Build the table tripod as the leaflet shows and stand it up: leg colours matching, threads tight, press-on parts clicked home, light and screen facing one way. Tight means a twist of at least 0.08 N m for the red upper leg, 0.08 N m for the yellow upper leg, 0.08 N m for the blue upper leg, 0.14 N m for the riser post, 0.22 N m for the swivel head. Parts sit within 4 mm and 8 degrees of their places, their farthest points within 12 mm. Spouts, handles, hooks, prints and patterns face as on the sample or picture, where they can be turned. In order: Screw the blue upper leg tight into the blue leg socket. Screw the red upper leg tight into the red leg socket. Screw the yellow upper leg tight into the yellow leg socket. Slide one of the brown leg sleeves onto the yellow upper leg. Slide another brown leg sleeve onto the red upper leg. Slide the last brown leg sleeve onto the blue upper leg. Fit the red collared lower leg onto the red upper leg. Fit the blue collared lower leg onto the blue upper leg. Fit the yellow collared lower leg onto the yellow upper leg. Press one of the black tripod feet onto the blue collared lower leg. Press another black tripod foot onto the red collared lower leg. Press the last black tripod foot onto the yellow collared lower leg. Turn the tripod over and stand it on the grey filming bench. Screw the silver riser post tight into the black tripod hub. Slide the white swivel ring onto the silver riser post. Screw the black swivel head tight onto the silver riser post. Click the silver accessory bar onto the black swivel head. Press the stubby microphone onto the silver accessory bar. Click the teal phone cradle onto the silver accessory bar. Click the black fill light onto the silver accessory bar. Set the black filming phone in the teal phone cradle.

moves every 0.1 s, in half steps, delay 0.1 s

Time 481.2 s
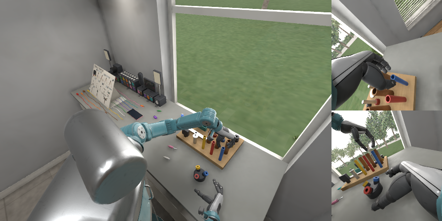C541 R539705335466536587593500537095t515491624i524600626m506602626e518648229 L568674375500600500400500500032t515477625i524430625m506429625e492667406

hold
L502508501
L502516501
L502526501
L500530500
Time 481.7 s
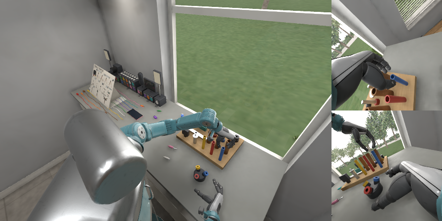C541 R539705335466536587593500537095t515491624i524600626m506602626e518648229 L568676376500600500400500500032t515477625i524430625m506429625e491668406

L500530500
L500526500t500496500i500503500m500503500
L500518500t500494500i500504500m500505500
L500508500t500494500i500505500m500505500
Lt500495500i500505500m500505500
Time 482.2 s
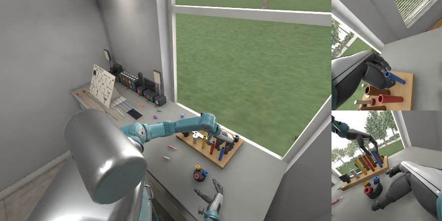C541 R539705335466536587593500537095t515491624i524600626m506602626e518648229 L568683376500600500400500501027t515474625i524432625m506432625e488670406

Lt500495500i500505500m500505500
Lt500496500i500505500m500505500
Lt500495500i500505500m500505500
Lt499495500i500505500m500505500
Lt499499500i500501500m500501500
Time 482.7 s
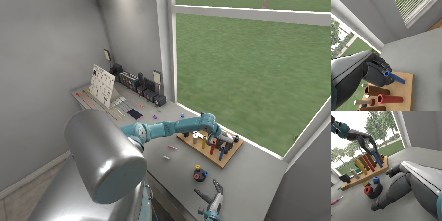C541 R539705335466536587593500537095t515491624i524600626m506602626e518648229 L568683376500600500400500501013t516467625i524439625m506439626e488670406

L500498500t500493498i500502499m500502499
L500494500t501487495i499504498m500505497
L500482500t502484494i499507497m500507496
L500470500t502486495
L500464500i498508498m500508497
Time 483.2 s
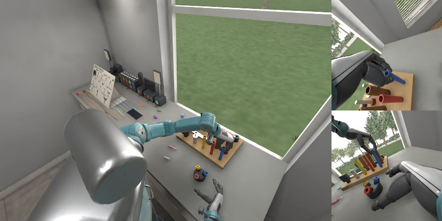C541 R539705335466536587593500537095t515491624i524600626m506602626e518648229 L568681376500600500400500500010t515465624i524440625m506440625e489670406

L500464500
L500472500
L500482500
L500492500
hold
